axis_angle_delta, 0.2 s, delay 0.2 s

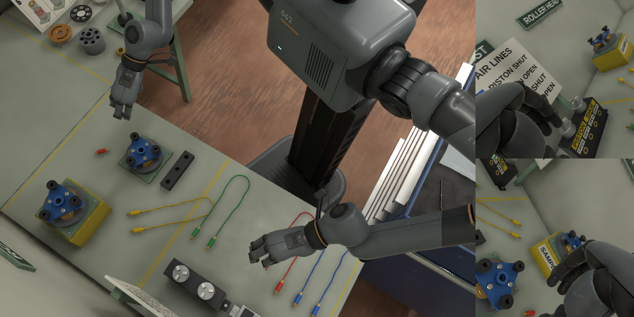R 489 -288 1075, 20 -22 -96, 83 55 4, 35, tips 17 21 124, 26 72 125, 6 73 125, -13 40 66. L 449 262 1070, 37 -9 -93, -84 39 -37, 36, tips 17 -21 124, 26 -73 125, 6 -73 125, -13 -40 67. Camera 597 357 2023, -24 -32 -92, -78 62 -1

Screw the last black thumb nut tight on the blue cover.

right position: -2.2 -1.9 1.7; rotation: -0.27 -0.02 0.96 15.1; gripper: 3.6; thumb: 0.0 0.0 0.0; index: 0.0 0.0 0.0; middle: 0.0 0.0 0.0; ring: 0.0 0.0 -0.1
left position: 0.0 0.0 0.0; gripper: 3.5; thumb: 0.0 0.0 0.0; index: 0.0 0.0 0.0; middle: 0.0 0.0 0.0; ring: 0.0 0.0 0.0
